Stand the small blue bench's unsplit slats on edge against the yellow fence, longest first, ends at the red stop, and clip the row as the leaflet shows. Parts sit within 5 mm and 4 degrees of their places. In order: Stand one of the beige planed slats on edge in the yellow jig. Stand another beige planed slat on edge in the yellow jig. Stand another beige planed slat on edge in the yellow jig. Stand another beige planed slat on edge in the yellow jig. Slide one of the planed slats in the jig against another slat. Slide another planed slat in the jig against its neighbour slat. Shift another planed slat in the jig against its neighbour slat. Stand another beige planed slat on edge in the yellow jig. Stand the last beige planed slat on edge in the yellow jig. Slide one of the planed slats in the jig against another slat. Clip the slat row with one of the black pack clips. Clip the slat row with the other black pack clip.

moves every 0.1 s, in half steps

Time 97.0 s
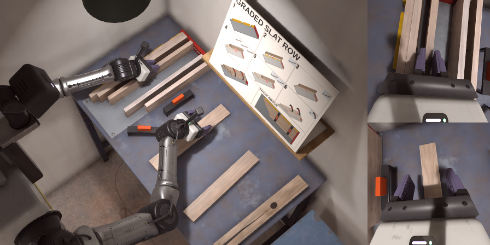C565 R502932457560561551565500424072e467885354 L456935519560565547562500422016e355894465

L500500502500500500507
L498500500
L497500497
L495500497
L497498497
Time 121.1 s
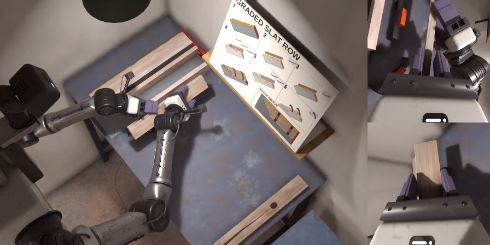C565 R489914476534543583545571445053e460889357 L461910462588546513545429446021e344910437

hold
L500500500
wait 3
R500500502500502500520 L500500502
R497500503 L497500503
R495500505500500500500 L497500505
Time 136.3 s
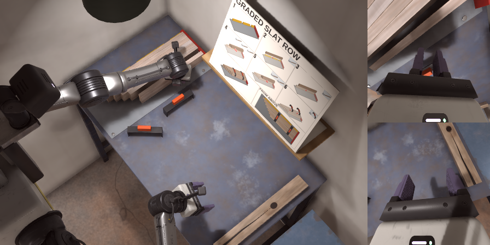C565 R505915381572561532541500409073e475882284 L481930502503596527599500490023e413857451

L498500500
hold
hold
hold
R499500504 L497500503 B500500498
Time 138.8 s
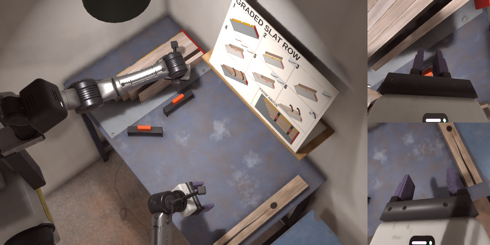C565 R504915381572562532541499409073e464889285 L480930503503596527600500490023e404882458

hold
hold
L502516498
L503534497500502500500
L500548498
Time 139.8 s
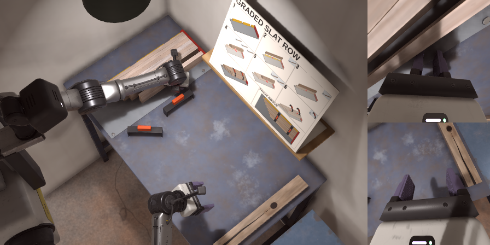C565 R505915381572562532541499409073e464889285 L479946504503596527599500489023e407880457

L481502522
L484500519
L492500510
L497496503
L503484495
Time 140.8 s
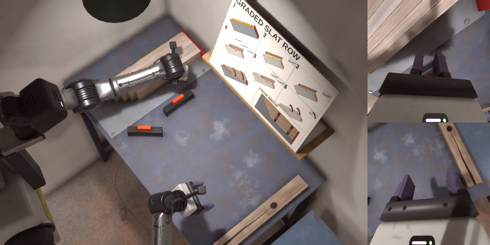C565 R505915381572562532541499409073e464889285 L479932504505595529599499487023e401884459

L497488475516522491500
L498496471519526490500
L498500471519528490500
L498500471521528488500
L498498471521528488500
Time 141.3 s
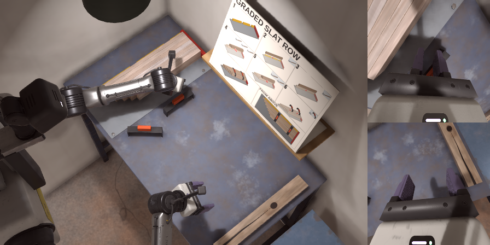C565 R505915381572562532541499409073e464889285 L478930496524587544592494461023e389893458

L498498471521530488500
L500496471521528488500e456524495
L498492471519528488500
L499484469519528488500
L498478471521528488500
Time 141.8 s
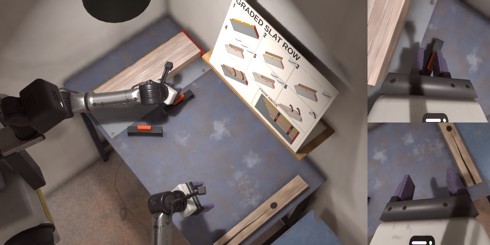C565 R504915381572562532541499409073e464889285 L478927488546574550577495436023e376899458

L500476471521528488500
L499478469521528490500
L500482473516522491500
L498488481512518492500
L500492492
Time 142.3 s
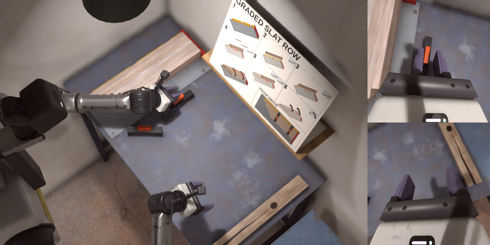C565 R504915381572562532541499409073e464889285 L477922481562561549562500421023e367900461

hold
L502500498
L500500498500500500500
L500502500500500500517
L501506504
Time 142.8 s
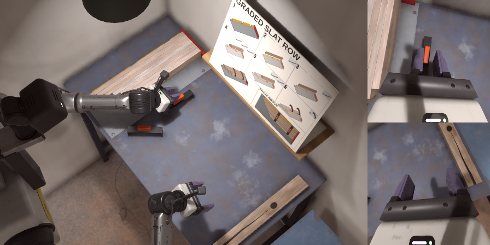C565 R504915381572562532541499409073e464889285 L477923481562561549562500421023e367900461

L507510506
L512518509
L516526512
L516530512
L514530511
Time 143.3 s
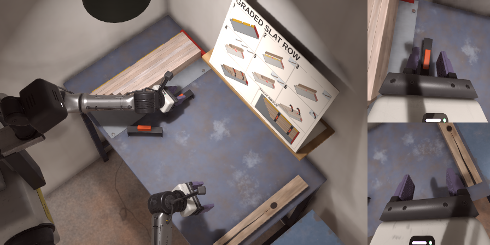C565 R504915381572562532541499409073e464889285 L481929484562562549562500421040e370900460

L509530508
L505526505
L503520503e504506489
L502512502
L500506500
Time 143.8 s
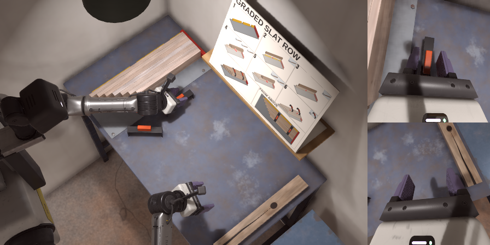C565 R504915381572562532541499409073e464889285 L482934485562561549562500421040e372900458

L500502500
hold
hold
L500500500500500500466
hold
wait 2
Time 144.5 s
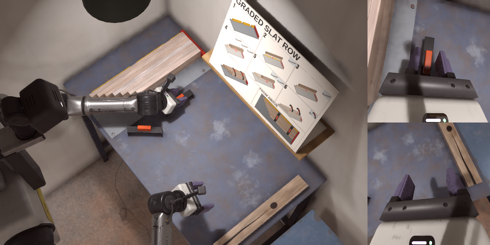C565 R504915381572562532541499409073e464889285 L482934485562561549562500421036e372900458

hold
hold
hold
hold
L500498500
L500490500
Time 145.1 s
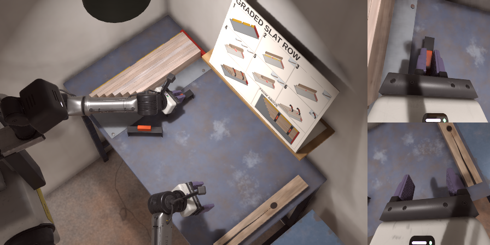C565 R504915381572562532541499409073e464889285 L482934485562561549562500421013e372900458

L500478500
L502462500
L500450502
L497448505500496498500
L492454509500490498500
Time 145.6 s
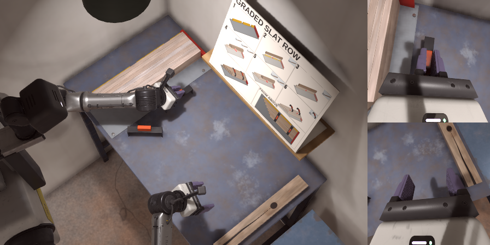C565 R504915381572562532541499409073e464889285 L482925485562561549563500422013e371899461

L485466513500480500500
L477478520500470500500
L472486525502466500500
L472490525502466500500e509510477
L470490526500464500500
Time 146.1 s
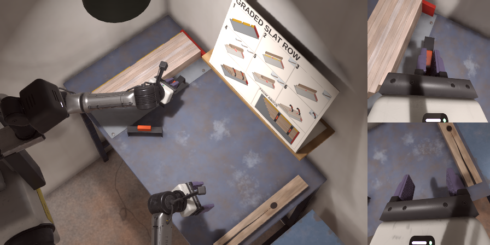C565 R504915381572562532541499409073e464889285 L476919490549561562579500438013e373900458

L470492524500462500500
L468492526500462500500
L468492526500462500500
L468494524500464500500
L471496522500466500500
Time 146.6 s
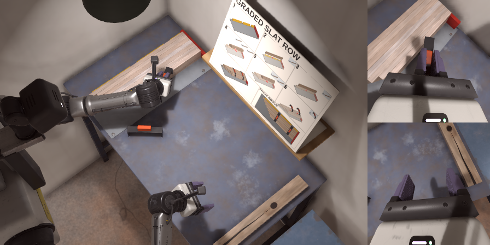C565 R504915381572562532541499409073e464889285 L467917498522561576596500472013e376901454

L471498522500464500500
L468498524500462500500
L468498524500462500500
L469498522500462500500
L469498522500464500500
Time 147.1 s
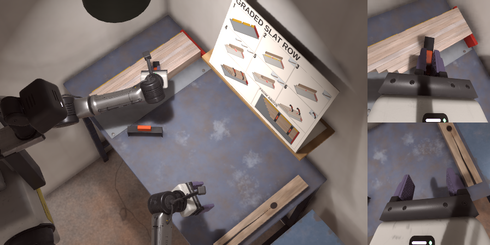C565 R504915381572562532541499409073e464889285 L458917504495561579600499507013e381900452

L469496520500466500500
L469496520500466500500
L469498520500464500500
L469498522500462502500
L469496522500462502500
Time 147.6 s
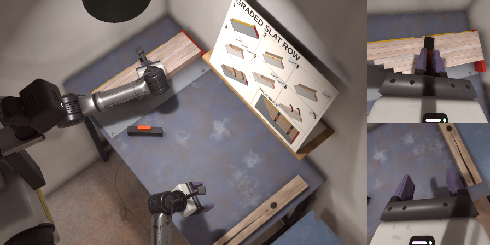C565 R504915381572562532541499409073e464889285 L449916509469561573592500539013e386898452

L471498518500464500500
L474498515500468500500
L479498512500476500500
L488498510500484500500
L493498505
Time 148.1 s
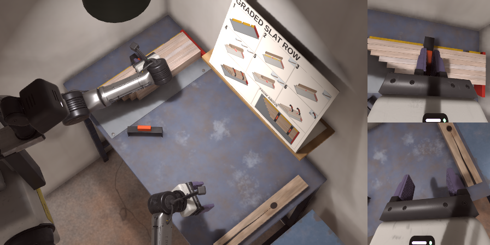C565 R504915381572562532541499409073e464889285 L443916514451562562578500562013e391895454

hold
hold
hold
L502502500
L502506500
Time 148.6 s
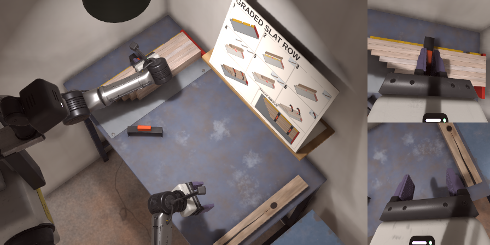C565 R504915381572562532541499409073e464889285 L443916514451562562578500562013e391895454

L502510500502500500500
L502514500
L502518500
L502520500
L500522500
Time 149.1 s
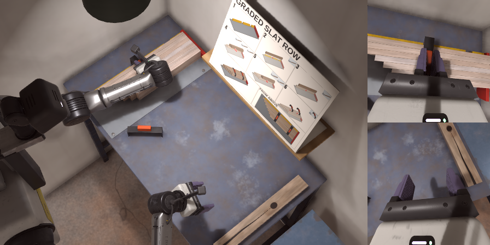C565 R504915381572562532541499409073e464889285 L443920514451561562578500562013e391895453

L500524500
L500528500
L502530500
L500528500
L500522500
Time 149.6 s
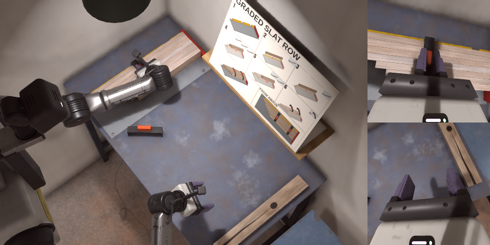C565 R504915381572562532541499409073e464889285 L443928514451561562578500562013e392895452

L500516500
L500510500
hold
hold
L500506500502500502540
L500504500502500502540
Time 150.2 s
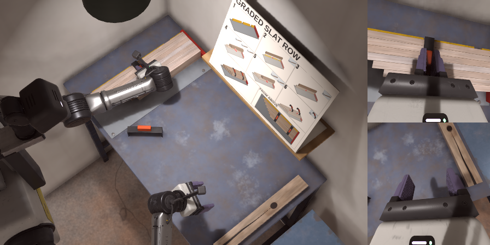C565 R504915381572562532541499409073e464889285 L443930514451561562578500562013e392895452

L498504500502500500540
L498502500502500500540
L500498500500500500540
L502494500500500500540
L500488498
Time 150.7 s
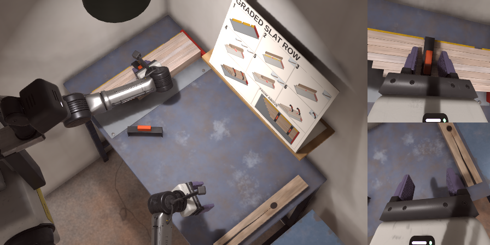C565 R504915381572562532541499409073e464889285 L443930514451561562578500562049e392895452

L501482494
L501476484500504500500
L505470468500510500500
L506478444500518500500
L507492422500524502500e467536456
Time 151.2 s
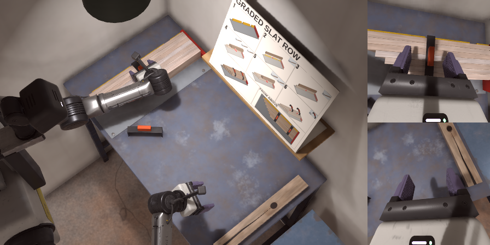C565 R505915381572562532541499409073e464889285 L444923507456561566583499556071e388899449

L507500403500530502500e467546427
L509500393500534500500e468548403
L507500391498534500500e468542393
L507500393500534500500e464532410
L508500395500532500500
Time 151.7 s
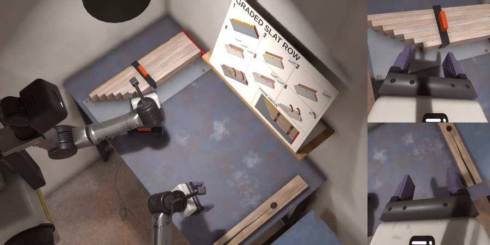C565 R505915381572562532541499409073e464889285 L446923482475562575595500531071e378910426

L508500399500532500500
L508500399500532500500
L507498401500530500500
L506498424500524500500
L504500452500516500500
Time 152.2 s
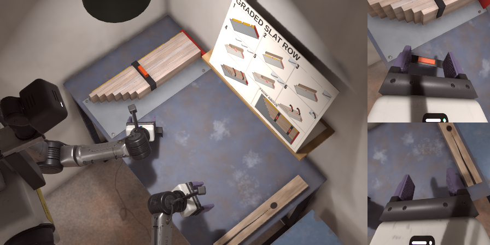C565 R504915381572562532541499409073e464889285 L448922453500561579600500501071e369914415

L503500478500508500500
hold
hold
hold
L501508506
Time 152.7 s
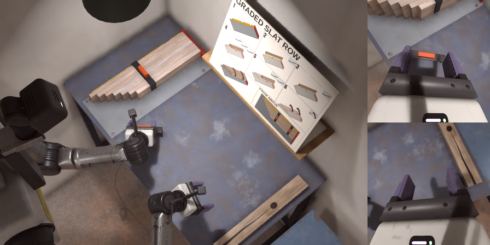C565 R504915381572562532541499409073e464889285 L449923450502561579600500497071e368914414

L501520513
L500532518
L499538522500502502500
L500538518
L501534513
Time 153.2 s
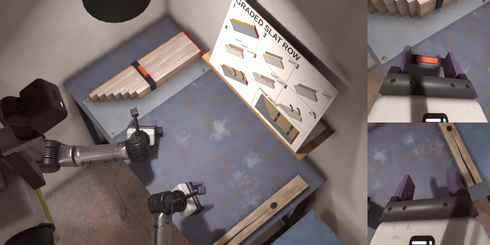C565 R504915381572562532541499409073e464889285 L449932455502562579600501496071e367914416

L501524506
L501516504
hold
L500502500
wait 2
L500500500498500500466
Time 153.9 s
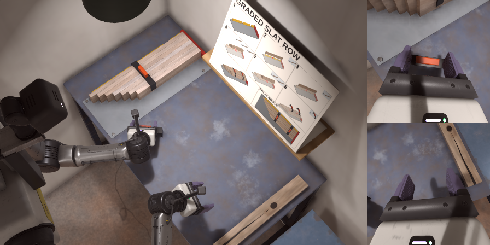C565 R504915381572562532541499409073e464889285 L449935456503562579600501496071e366914417

hold
hold
hold
hold
hold
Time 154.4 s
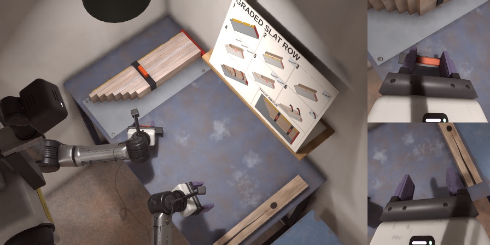C565 R504915381572562532541499409073e464889285 L449935456503562578600500496050e366914417

hold
hold
L500494500
L500486500
L503478505502504500500
L506470511502510500500
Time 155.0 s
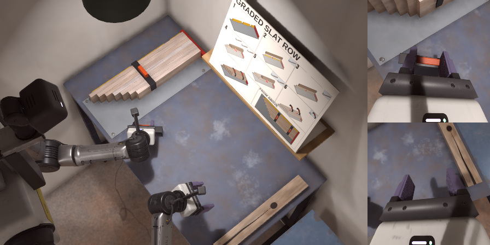C565 R504915381572562532541499409073e464889285 L449932456503562578600501495049e366914417

L509472523500518500500
L515478534500528500500
L518486539500534498500
L519488537500536498500
L518486541500534500500
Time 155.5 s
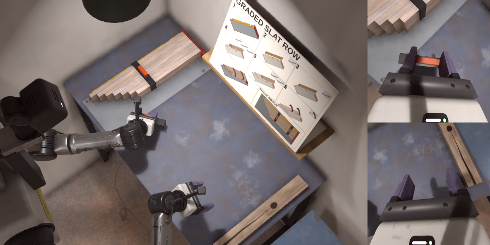C565 R504915381572562532541499409073e464889285 L453927463521562576596500473049e362913428

L522482552500532500500
L527472565500530500500
L530462580500528500500
L532460589500524500500
L535466595500520500500
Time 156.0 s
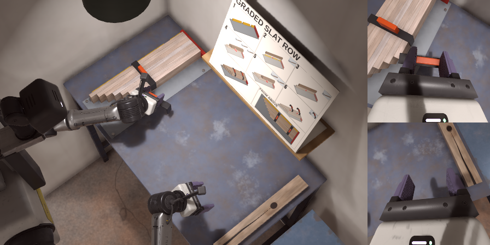C565 R504915381572562532541499409073e464889285 L460919483543562566584500445049e361908447

L534474597500520500500e517466565
L536486600500518498500
L534494599500516498500
L532498597500514500500
L532498597500514500500
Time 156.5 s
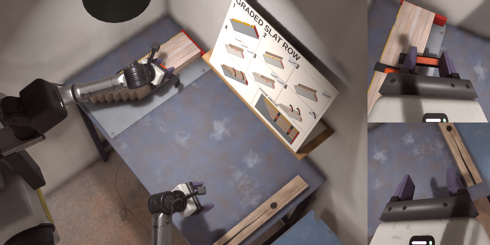C565 R504915381572562532541499409073e464889285 L470916509553562558574500432049e367898464

L534498599500514500500
L533500601500514500500e544452542
L534500599500514500500
L530500580500512500500
L520498558502508500500e532454532
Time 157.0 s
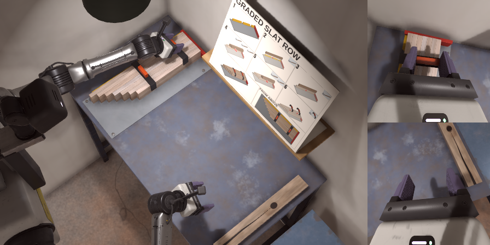C565 R504915381572562532541499409073e463889285 L478916533560562551565500424049e378884476

L509500533e517466524
L501500515
hold
L500502498
hold
